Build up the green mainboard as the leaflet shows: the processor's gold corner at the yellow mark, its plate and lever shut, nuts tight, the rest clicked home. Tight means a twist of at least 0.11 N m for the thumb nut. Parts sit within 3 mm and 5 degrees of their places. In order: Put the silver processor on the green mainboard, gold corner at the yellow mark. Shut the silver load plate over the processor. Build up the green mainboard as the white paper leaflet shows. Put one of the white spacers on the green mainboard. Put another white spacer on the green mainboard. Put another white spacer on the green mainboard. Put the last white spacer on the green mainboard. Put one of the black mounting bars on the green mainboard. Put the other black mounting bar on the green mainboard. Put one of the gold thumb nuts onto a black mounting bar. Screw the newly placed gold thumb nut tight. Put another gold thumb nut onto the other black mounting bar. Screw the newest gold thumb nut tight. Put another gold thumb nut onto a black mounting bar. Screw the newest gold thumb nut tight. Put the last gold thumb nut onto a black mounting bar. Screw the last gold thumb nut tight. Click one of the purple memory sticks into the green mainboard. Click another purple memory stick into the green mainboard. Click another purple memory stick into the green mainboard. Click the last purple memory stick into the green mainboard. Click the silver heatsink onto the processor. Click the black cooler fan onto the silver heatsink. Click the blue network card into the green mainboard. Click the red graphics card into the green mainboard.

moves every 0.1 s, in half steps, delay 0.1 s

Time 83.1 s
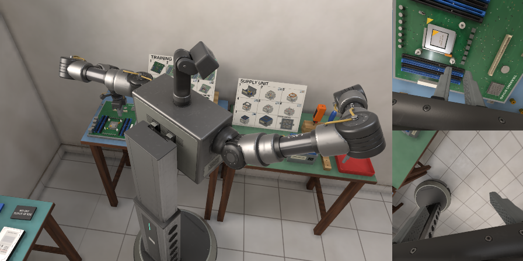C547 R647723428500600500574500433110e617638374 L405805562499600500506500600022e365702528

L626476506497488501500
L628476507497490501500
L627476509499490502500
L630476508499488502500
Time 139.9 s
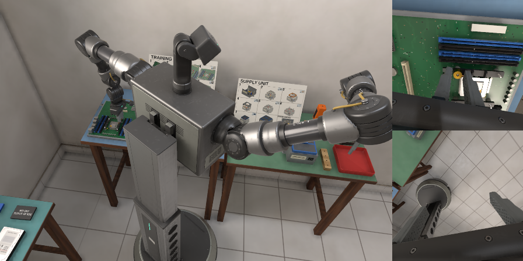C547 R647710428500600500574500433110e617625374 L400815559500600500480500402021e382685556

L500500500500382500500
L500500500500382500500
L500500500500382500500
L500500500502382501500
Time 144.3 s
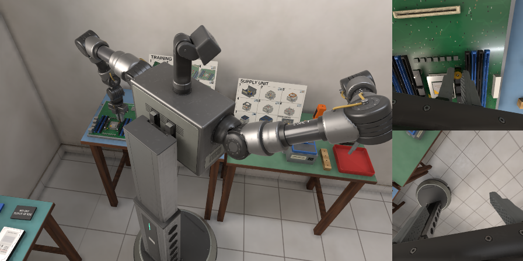C547 R647710428500600500574500433110e617625374 L400815559500600500589500455014e382685556

L500500500500526500500
L500500500500518500500
L500500500500514500500
L500500500500512500500
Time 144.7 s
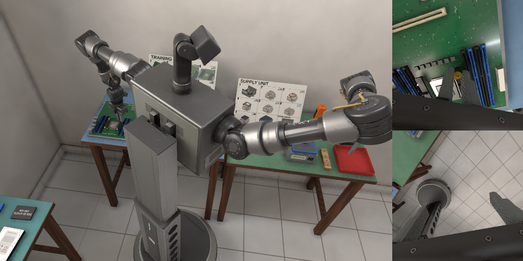C547 R647710428500600500574500433110e617625374 L400815559500600500580500439014e382685556

L500500500500512500500
L500500500500514500500
L500500500500496500500
hold
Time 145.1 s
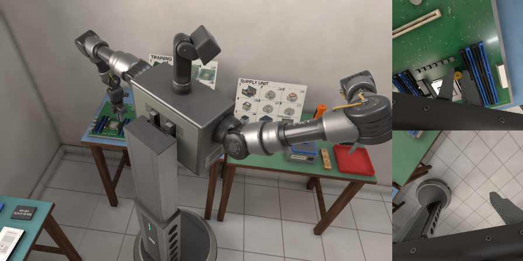C547 R647710428500600500574500433110e617625374 L400815559500600500575500434014e382685556

hold
hold
hold
L500500500500508500500
L500500500500514500500
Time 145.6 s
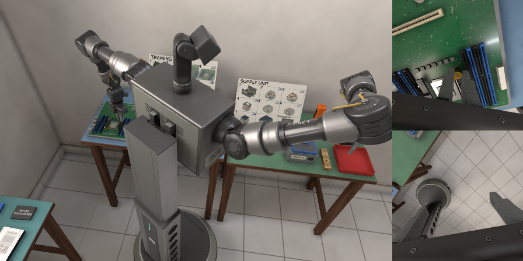C547 R647710428500600500574500433110e617625374 L401815559500600500577500436014e382685556

L500500500500518500500
L500500500500500500500
hold
hold
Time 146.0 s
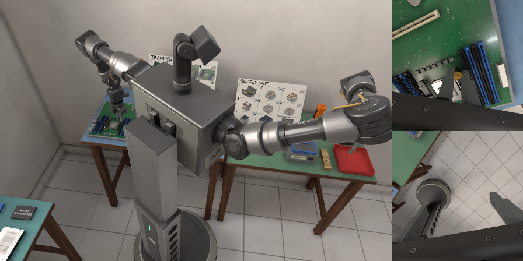C547 R647710428500600500574500433110e617625374 L401815559500600500574500433014e382685556

hold
hold
L500500500500500500510
L500500500500500500509
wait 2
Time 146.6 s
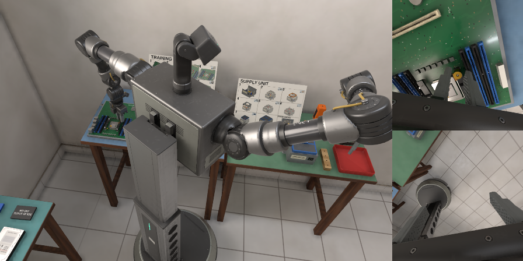C547 R647710428500600500574500433110e617625374 L400815559500600500574500433023e382685556

hold
L500490500
L500474500
L507468513500488500500
L518472530501470498500
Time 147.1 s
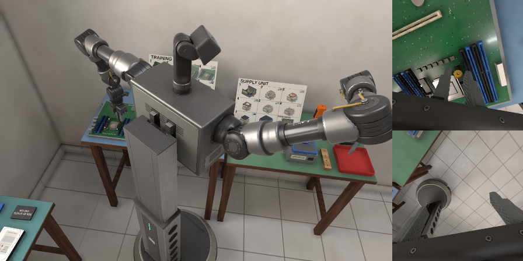C547 R647710428500600500574500433110e617625374 L400813559500600500574500433022e382683556

L529482552498448495500
L542494575496428491500
L550502588495414488500
L553504592491410486500
